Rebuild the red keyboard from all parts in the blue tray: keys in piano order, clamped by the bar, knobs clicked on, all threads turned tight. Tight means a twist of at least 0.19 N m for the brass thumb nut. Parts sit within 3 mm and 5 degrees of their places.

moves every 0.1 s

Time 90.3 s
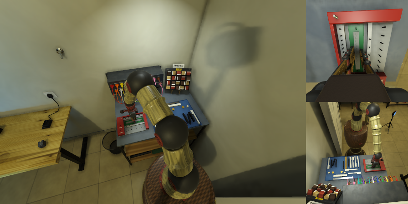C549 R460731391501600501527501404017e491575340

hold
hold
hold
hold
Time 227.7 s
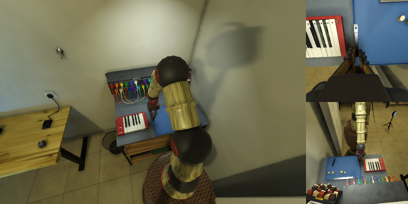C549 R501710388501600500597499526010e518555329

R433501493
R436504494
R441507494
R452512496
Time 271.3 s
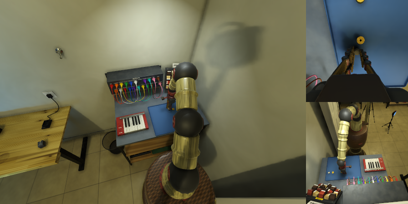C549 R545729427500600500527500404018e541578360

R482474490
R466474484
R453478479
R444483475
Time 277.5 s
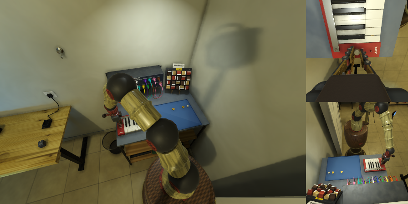C549 R431724377501600501527500404017e476571330

hold
hold
hold
hold
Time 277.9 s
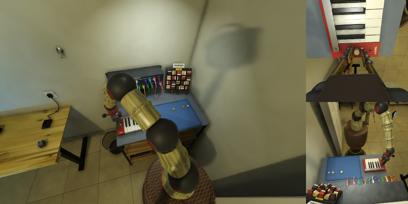C549 R431723376501600500527500404026e476571330

hold
R502492500
R503485501
R510476504
R522473507
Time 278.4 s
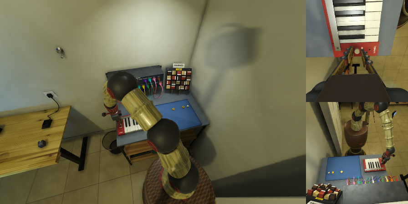C549 R432719377501600500527500404026e479568329

R539476513
R553483518
R563490522500500500500
R566494524
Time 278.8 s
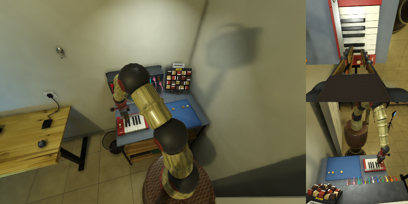C549 R447712383501600500527500404026e490561330

R567497524
R566499523
R566499523
R566500524
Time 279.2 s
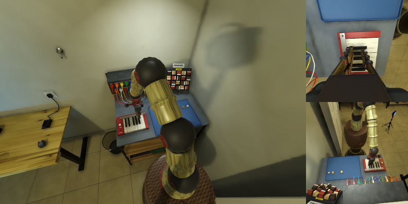C549 R476711393500600500527500404026e504558335

R567500524500501500500
R567500523
R566500523
R566500523
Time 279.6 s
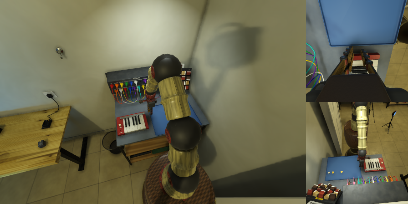C549 R502712403499600500526500403026e518559341

R566500524
R566500524
R565500523
R565499524
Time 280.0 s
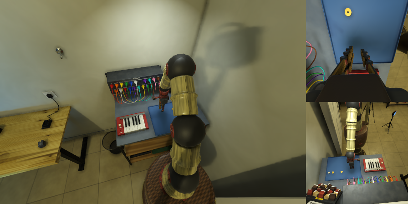C549 R528712412499600499526500403026e532561346

R565499523
R565499524501500499500
R565500523
R565500523
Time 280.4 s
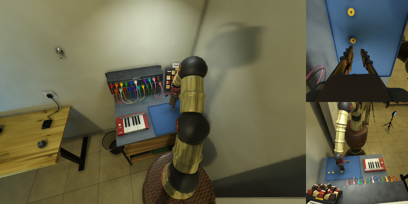C549 R553713422499600500526500403026e545566350

R565501523
R565502523
R562505522
R558508521
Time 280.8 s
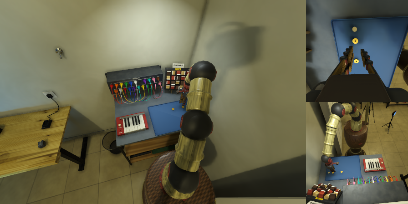C549 R576714430499600499526500403026e558575355

R547513516
R535516512
R518515506
R507512502
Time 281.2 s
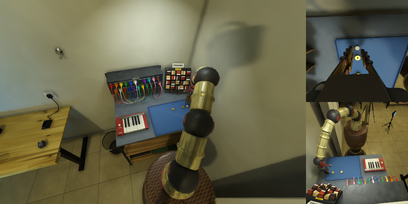C550 R594720436499600499526499403026e566585359

R500506500
hold
hold
R500498498
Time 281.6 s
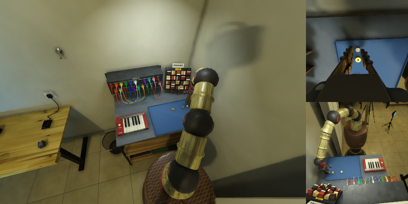C549 R594722437500600500526500403026e567586360

hold
hold
hold
R498498498
hold
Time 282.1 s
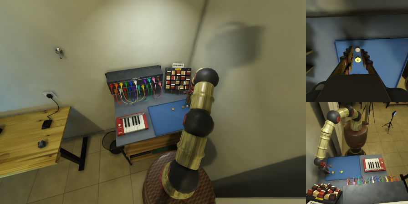C549 R594722437500600500526500403026e566586360

hold
R499498498
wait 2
R499503497
R499509497
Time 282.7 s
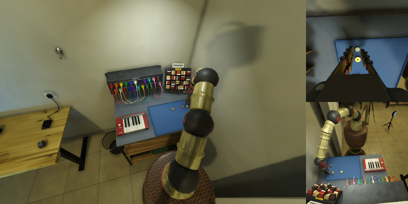C549 R594722437500600500526500403026e566586360

R499516496
R500517498
R500513498
R500508499500500500489
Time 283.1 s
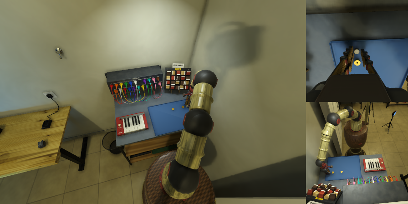C549 R593729436500600500526500403026e567590362

R500502499
R500500499
hold
hold
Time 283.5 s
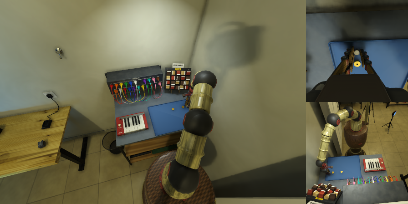C549 R593731436500600500526500403020e567591362

hold
hold
R499498499501500500495
hold
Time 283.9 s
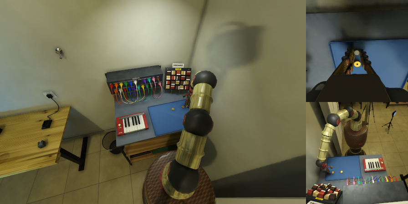C549 R593731436500600500526500403018e567591362

hold
hold
R500492499
R498485498
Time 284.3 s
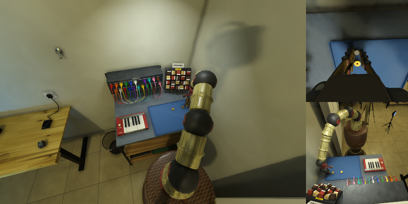C550 R593730436500600500526500403018e567590362

R489476494
R477473487
R460474481
R447479475
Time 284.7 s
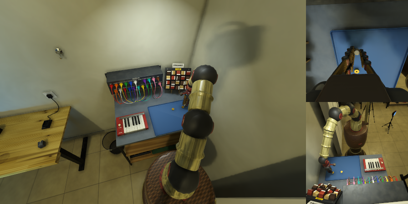C549 R585721432500600501526501403018e561580357

R439485472
R438489471
R437492471
R437494471
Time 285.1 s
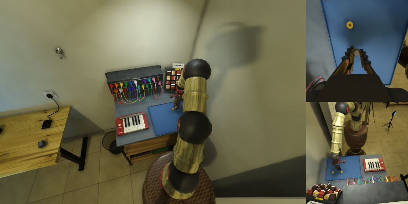C549 R558717420501600501526501403018e549569351

R437494471499501501500
R437494470
R436494470
R436494470
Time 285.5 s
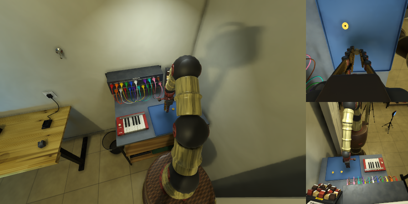C549 R533715409501600500525500403018e535563345

R436494471
R437494471
R436495471
R436494471
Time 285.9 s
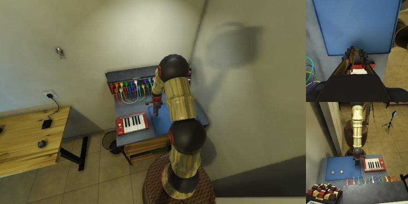C549 R508713398501600501525500403018e522558339

R436494471
R436494471
R437494471
R436494471
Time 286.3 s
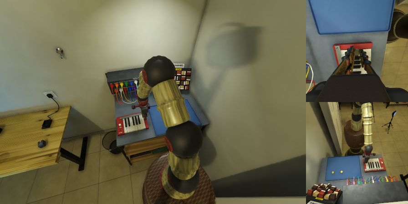C549 R483711387501600501525500403018e509556332

R436494472
R436495472
R437496472
R437497472
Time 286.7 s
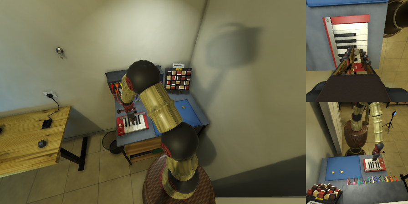C549 R458710375501600501525500403018e497556325

R439500473
R443504475
R453510479
R466514485
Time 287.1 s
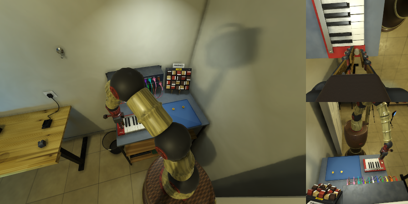C549 R437713366501600501525500403018e485559321

R481515492
R493512497
R499506500
hold
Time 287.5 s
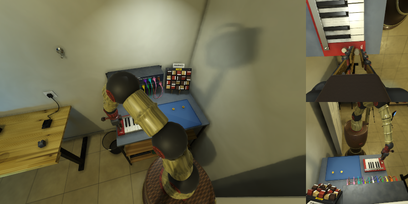C549 R434717364500600500525500403018e481563321

hold
hold
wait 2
R502499501
hold
